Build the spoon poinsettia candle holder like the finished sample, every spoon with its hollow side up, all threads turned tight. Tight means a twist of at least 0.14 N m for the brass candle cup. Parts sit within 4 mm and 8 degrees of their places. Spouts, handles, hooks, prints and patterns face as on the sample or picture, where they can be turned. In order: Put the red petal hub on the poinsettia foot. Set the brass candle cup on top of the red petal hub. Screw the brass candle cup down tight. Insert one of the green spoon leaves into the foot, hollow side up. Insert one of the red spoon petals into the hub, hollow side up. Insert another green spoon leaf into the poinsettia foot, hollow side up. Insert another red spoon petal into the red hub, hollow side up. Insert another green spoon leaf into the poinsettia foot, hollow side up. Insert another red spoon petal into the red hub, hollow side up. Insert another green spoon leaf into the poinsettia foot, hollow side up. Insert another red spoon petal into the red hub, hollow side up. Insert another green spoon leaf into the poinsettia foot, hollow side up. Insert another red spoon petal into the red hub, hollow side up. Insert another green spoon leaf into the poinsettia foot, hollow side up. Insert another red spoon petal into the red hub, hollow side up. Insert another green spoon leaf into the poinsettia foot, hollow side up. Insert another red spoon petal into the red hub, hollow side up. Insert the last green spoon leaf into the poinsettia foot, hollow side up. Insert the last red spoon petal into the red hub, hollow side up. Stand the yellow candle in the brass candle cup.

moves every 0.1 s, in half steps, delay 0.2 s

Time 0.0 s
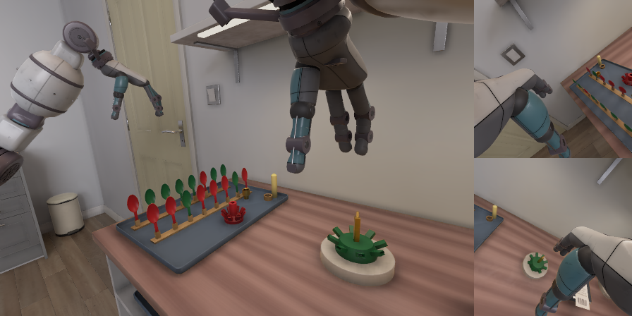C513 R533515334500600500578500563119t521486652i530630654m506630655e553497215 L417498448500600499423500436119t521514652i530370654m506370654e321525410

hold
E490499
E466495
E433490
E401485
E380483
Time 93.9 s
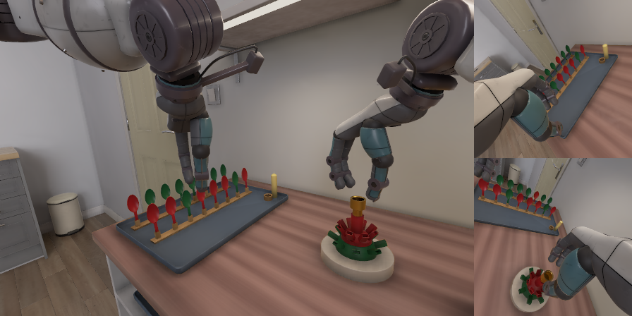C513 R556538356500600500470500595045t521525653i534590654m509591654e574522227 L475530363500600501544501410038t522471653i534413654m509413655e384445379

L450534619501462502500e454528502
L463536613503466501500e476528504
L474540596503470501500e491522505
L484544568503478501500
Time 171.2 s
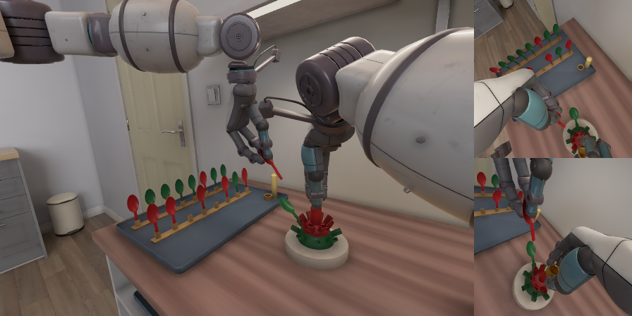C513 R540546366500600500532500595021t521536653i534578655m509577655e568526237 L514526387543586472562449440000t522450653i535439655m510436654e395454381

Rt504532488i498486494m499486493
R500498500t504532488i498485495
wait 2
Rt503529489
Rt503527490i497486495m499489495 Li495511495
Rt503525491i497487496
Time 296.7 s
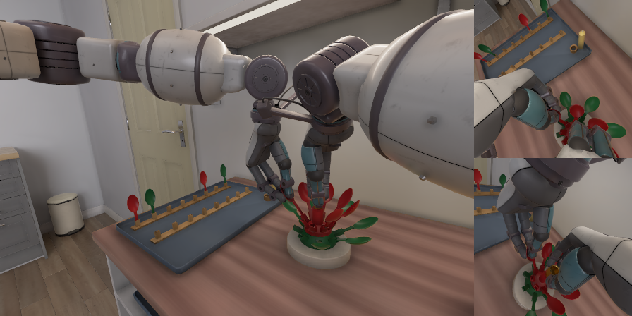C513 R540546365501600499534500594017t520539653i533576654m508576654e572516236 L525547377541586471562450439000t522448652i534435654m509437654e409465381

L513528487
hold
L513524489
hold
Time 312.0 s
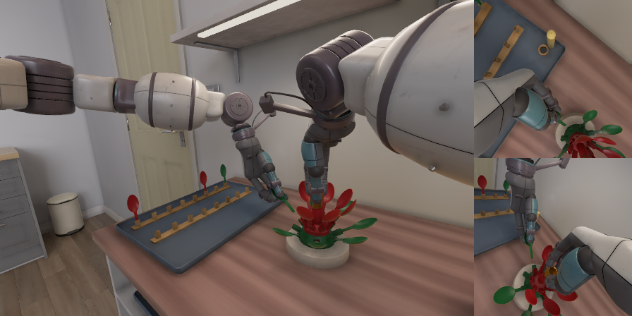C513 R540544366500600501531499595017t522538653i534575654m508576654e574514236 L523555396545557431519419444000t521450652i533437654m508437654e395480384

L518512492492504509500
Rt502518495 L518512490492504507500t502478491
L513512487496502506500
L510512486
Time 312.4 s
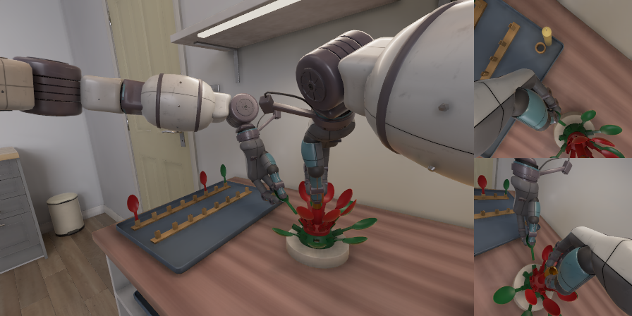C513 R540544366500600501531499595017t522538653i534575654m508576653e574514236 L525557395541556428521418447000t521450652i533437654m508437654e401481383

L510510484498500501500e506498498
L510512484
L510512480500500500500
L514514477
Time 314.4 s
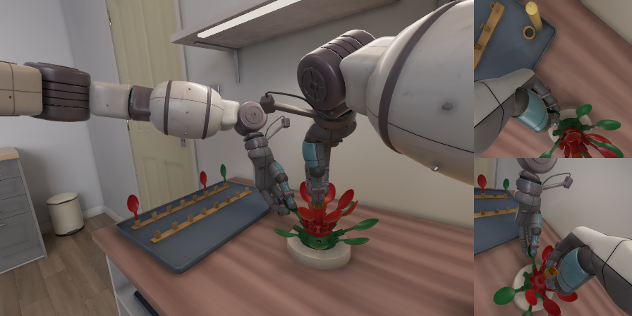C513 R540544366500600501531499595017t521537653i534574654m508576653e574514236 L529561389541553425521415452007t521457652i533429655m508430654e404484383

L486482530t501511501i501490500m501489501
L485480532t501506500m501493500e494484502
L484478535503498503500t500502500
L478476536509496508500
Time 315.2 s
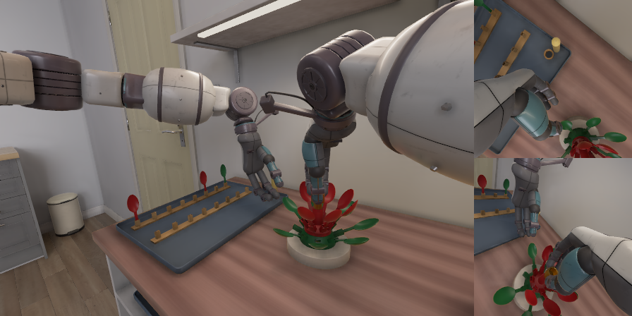C513 R540544366500600501531499595017t521537653i533574654m508576653e574514236 L520552402540561432529421446038t521471653i534413655m509413655e400478383

L419458574532484528500e472440497
Rt504522494m500493498 L414462574532484528500
L412468572532486528500
L412470572532486528500e477460495
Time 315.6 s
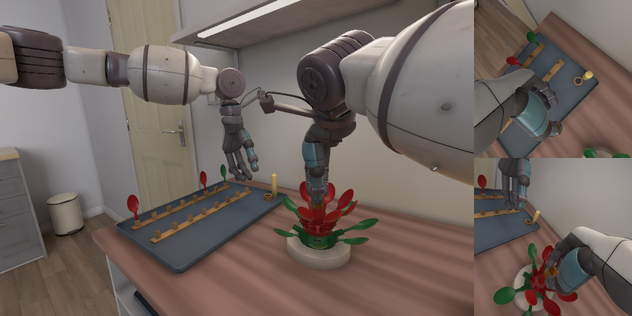C513 R540544366500600501531499595017t521538653i533574654m508576653e574514236 L501543420533583454550444435038t521471653i534413655m509413655e391464383

L410476573533484529500e479464494
Rt503520494 L412480572533484529500e484472495
L414492572530484528500e488480495
L414508567529486526500e487492498
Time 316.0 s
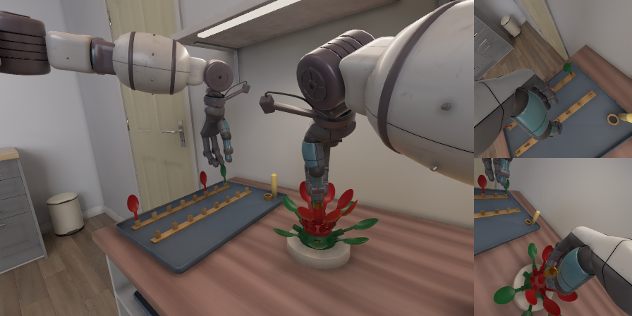C513 R540544366500600501531499595017t521538653i533574654m508576654e574514236 L481537436519596478567471431038t521471653i534413655m509413655e386457382

L432524556526488523500e496500499
L452538541521490519500e509504501
L475546521515494514500e514516504
L492538509509496508500e511512503
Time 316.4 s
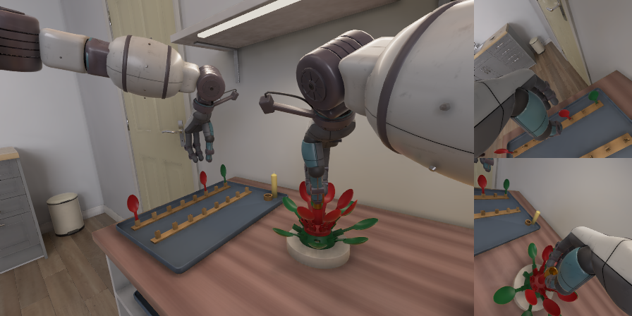C513 R540544366500600501531499595017t521538653i533575654m508576654e574514236 L465541448504600497576495435038t521471653i534413655m509413655e385456381

L501526502
hold
L500504500
hold
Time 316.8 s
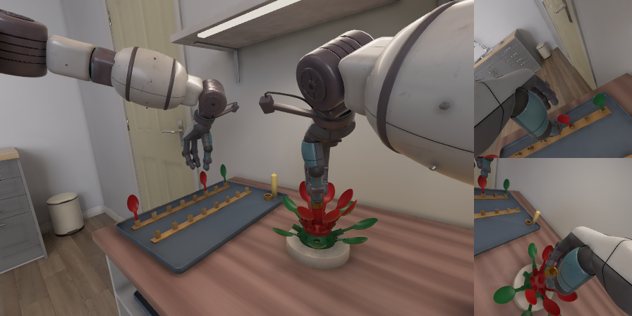C513 R540544366500600501531499595017t521538653i533575654m508576654e574513236 L464546449501600501577500436038t521471653i534413655m509413655e386458382

L501504502t500497500i500502500m500502500
L504512505t500494500i500505500m500505500
L506522506t500494500i500505500m500505500
L506528506498500501500t500495500i500506500m500506500
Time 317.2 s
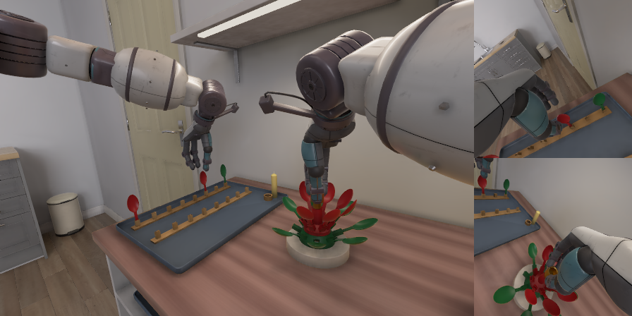C513 R540544366500600501531499595017t522538653i534575654m508576654e574514236 L464547449501600501577500436033t521468653i534415655m509415655e387459382

L504528505t500496500i500506500m500506500
L504528505t500496500i500506500m500506500
L504530505t500496500i500506500m500506500
L503528503498500501500t500495500i500506500m500506500
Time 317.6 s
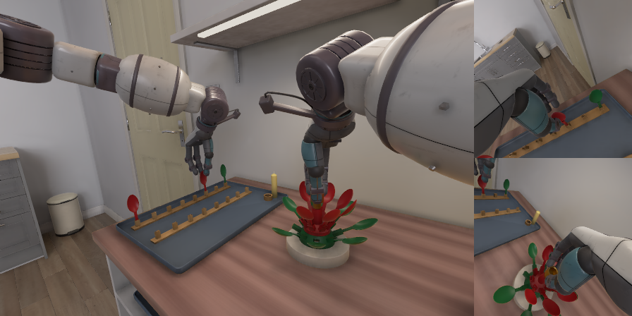C513 R540544366500600501531499595017t522538653i534575654m508576654e574514236 L465552450501600500577500436019t521462653i534423655m509423655e389462382

L501524504t500495500i500506500m500506500
L501516502t500495500i499506500m500506500
Lt500495500i499506500m500506500
Lt500495500i500506500m500506500
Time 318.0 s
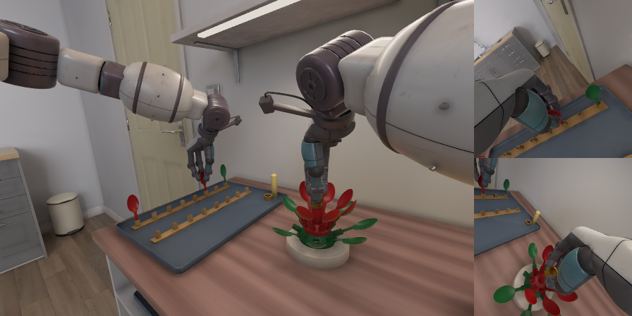C513 R540544366500600501531499595017t522538653i534575654m508576654e574514236 L465557451500600499577499436006t522457653i534430655m509430655e390464383

Lt500495500
Lt500495500
Lt501491497i499505498m499505497
Lt502482493i497510496m498509495
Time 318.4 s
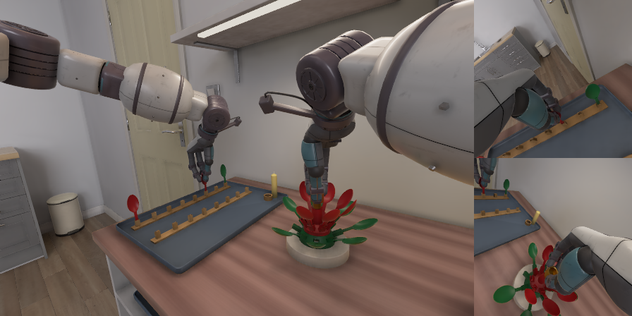C513 R540544366500600501531499595017t522538653i534575654m508576654e574514236 L465557451500600499577499436000t522452654i534435655m510435655e390464383

Lt503476489i496513494m498513493
hold
Li497513495
hold
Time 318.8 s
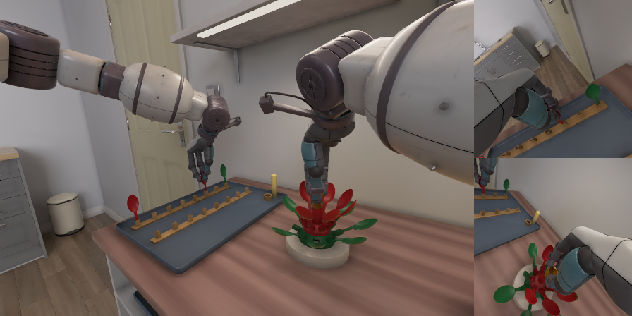C513 R540544366500600501531499595017t522538653i534575654m508576654e574514236 L465557451500600499577499436000t522449652i533436655m508437654e390464383

hold
L501484502e497486499
L502464499e494476496
L503450497499500498500e491474497
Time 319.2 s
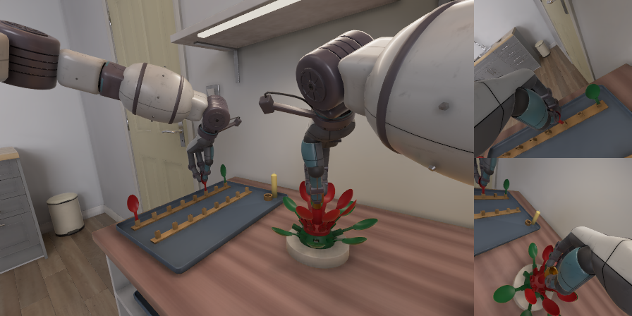C513 R540544366500600501531499595017t522538653i534575654m508576654e574514236 L465556451500600500577499436000t522450652i534437655m508437654e390463383

L508448491497500497500
L525442473493502492500
L540446447490502489500
L558448427491502486500e496474495
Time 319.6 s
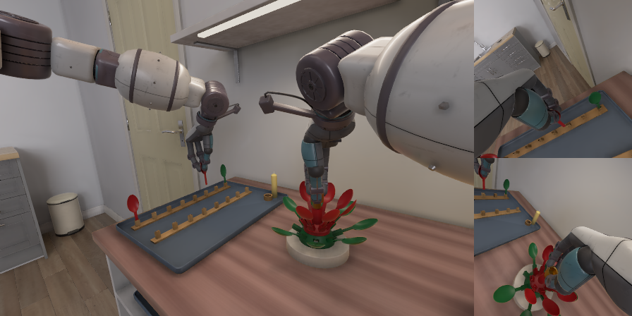C513 R540544366500600501531499595017t522539653i534575654m508576654e574513236 L467544448504600497577495436000t522450652i534437655m508437654e387458382

L571456412489502485500e509474495
L578466403488502483500e516482497
L578474403486502483500e514490498
L580482403486502483500e523494499
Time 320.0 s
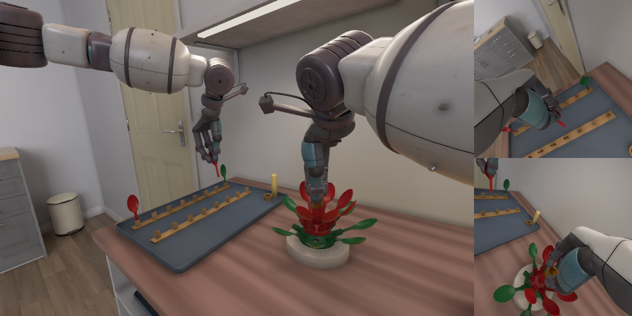C513 R540544366500600501531499595017t522539653i534575654m508576654e574514236 L482534429515598491574482436000t522450652i534437655m508437654e388453381

L580490401486502483500t502477490i497513494e527498500
L581496400488504483500e527500500
L581502400488504483500e532506500
L582510402486502483500e538510500
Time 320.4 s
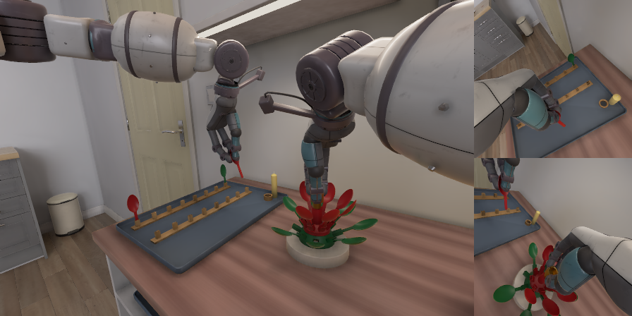C513 R540544366500600501531499595017t522539653i534575654m508576654e574514236 L497531410525595483571470436000t522450652i534438654m508437654e391452381

L579520407486502483500e544514500
Rt501520494i498489497m501492497 L570532423489502485500e538516500
L557540442489502487500
L538542462
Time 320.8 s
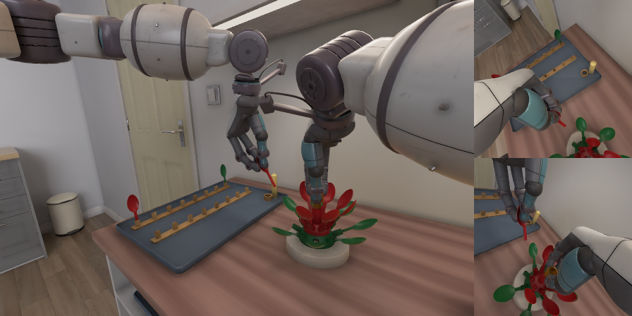C513 R540544366500600501531499595017t522539653i534575654m508576654e574514236 L514533390536590475565457438000t522450652i535438654m508437654e399454381

L526536481496500495500
Rt501518495i498490497m500493498 L513522494
hold
Rt501517495i498491497m500494498
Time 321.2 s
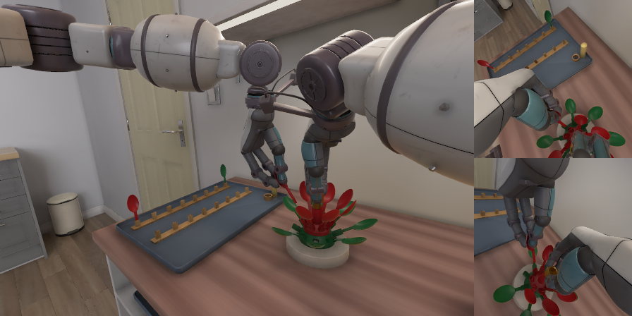C513 R540544366500600501531499595017t522538653i534575654m510576654e574514236 L522541382540587472563451439000t522450652i535438654m508437654e405458381

hold
Rt501516495
L504508501498500501500
L508516499497500503500
Rt501518495 L511520496497500503500
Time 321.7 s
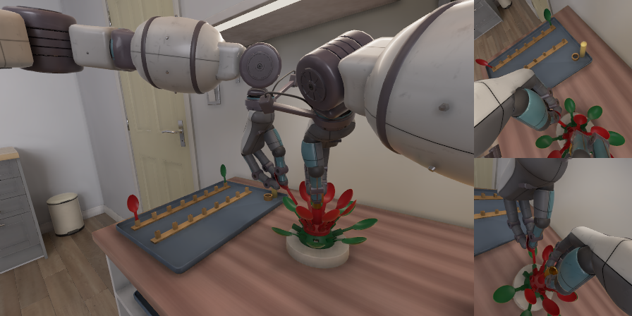C513 R540544366500600501531499595017t522538653i533575654m510577654e574514236 L522541382541587472562451439000t522450652i535438654m508437654e405459381

L511520494497500503500
Rt501520495i498490497m499493498 L509518495
L509516495
Rt501520494 L507512496
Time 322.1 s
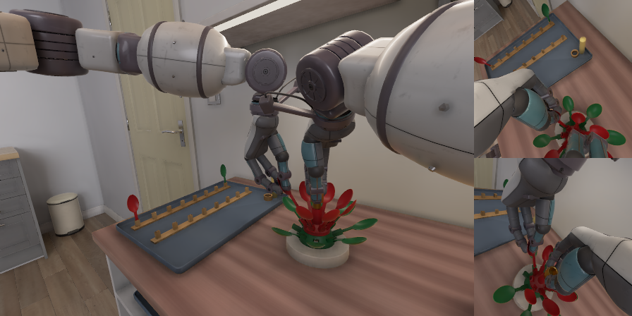C513 R540544366500600501531499595017t522538653i533575654m510576654e574514236 L524545381539587469564451441000t522450652i535438654m508437654e409461381

Rt501518495 L505508496
Rt501516495i498491497m500494498 L504508494
Rt501515496i498492497 L506510492
Rt501514496 L510510491e510494499
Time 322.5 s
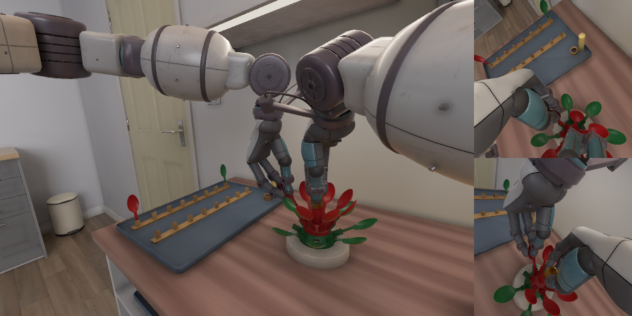C513 R540544366500600501531499595017t521539653i533575654m509577654e574514236 L525546380539587470564451441000t521450652i535438654m508437654e410462381

L511512490e514494498
R498518501t502516496i499492498 L512514492t502477491i495513494e512502498
Rt502517495m500493498 L511518494
Rt502518495 L507518496
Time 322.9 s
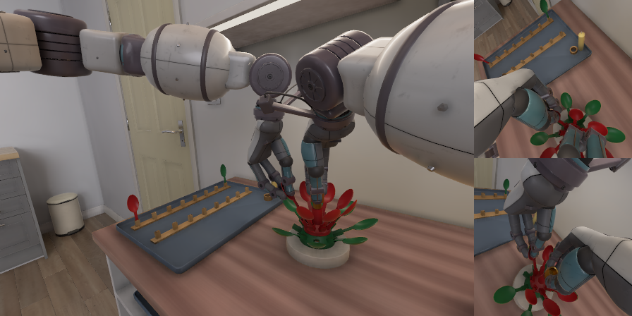C513 R540544366500600501531499595017t521538653i533575654m509577654e574514236 L526547379539587470564451441000t521450652i535438654m508437654e412461380

Ri499491497 L506522492
Rt502517495i499492497 L506522487
L510522484t503476490i496511495
Rt502516496m500494498 L514522485
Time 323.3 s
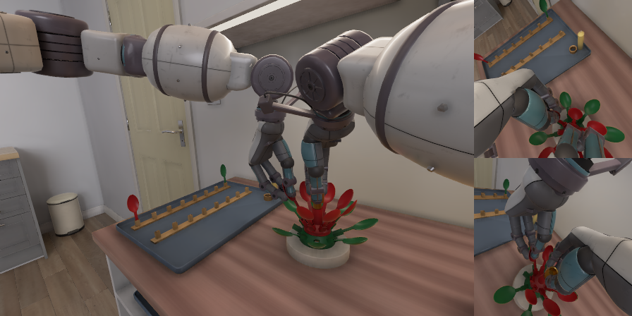C513 R540544366500600501531499595017t521538653i533575654m509577654e574514236 L526547379539587470564451441000t521450652i534438654m508437654e412462380

L517524486
R497518503 L515528489
L513530489
hold
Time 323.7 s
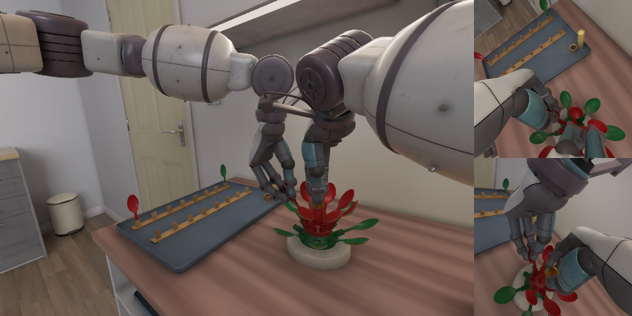C513 R540544366500600501531499595017t521538653i533574654m509576654e574514236 L526547378539587470564451441000t521448652i533436655m508436654e412462380

R495516504
hold
Rt503517495 L512524492
hold
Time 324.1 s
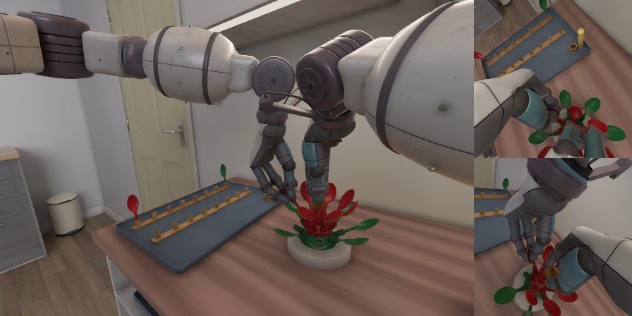C513 R540544366500600501531499595017t520538653i533574654m509576654e574514236 L526548378539587470564451441000t521447651i533435655m509436654e413462380

L509520495500502500500
L508516499
Rt504519495m500493498 L506512504500504500500
L504508507
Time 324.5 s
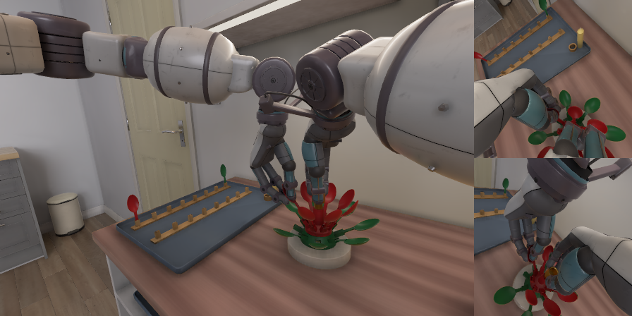C513 R540544366500600501531499595017t520538653i533574654m509576654e574514236 L527548378539587470563451440000t521447651i533434655m509435655e412462380

L501504510500502500500
L499502511502502499500
L502506506
L506512498
